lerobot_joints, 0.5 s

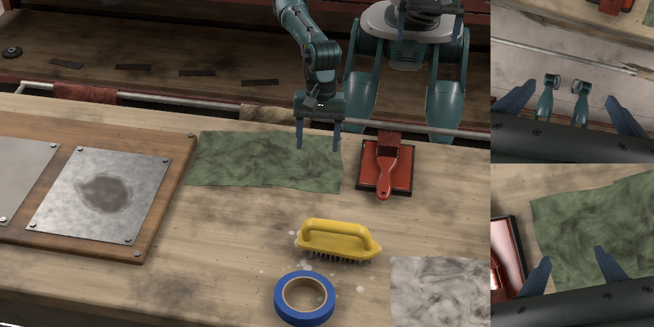R joints 89 18 -82 46 79 -84 22, 668 -185 908, 20 1 -98, 9 -100 1, 68. L joints 113 18 -86 92 -68 100 -104, 416 25 1057, 0 0 -100, 0 -100 0, 110. Torso joints 317. Camera 1872 -55 1902, -73 -18 -66, -22 98 -2
{"right_j1.pos": 88.9, "right_j2.pos": 18.2, "right_j3.pos": -81.8, "right_j4.pos": 45.7, "right_j5.pos": 79.0, "right_j6.pos": -84.1, "right_j7.pos": 22.2, "right_grip.pos": 62, "left_j1.pos": 112.6, "left_j2.pos": 18.1, "left_j3.pos": -86.4, "left_j4.pos": 91.7, "left_j5.pos": -68.0, "left_j6.pos": 99.5, "left_j7.pos": -103.7, "left_grip.pos": 100, "t1.pos": 316.6}

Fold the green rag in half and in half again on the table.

{"right_j1.pos": 87.4, "right_j2.pos": 17.0, "right_j3.pos": -81.8, "right_j4.pos": 45.3, "right_j5.pos": 78.3, "right_j6.pos": -82.7, "right_j7.pos": 23.0, "right_grip.pos": 62, "left_j1.pos": 112.6, "left_j2.pos": 18.1, "left_j3.pos": -86.4, "left_j4.pos": 91.7, "left_j5.pos": -68.0, "left_j6.pos": 99.5, "left_j7.pos": -103.7, "left_grip.pos": 100, "t1.pos": 316.7}
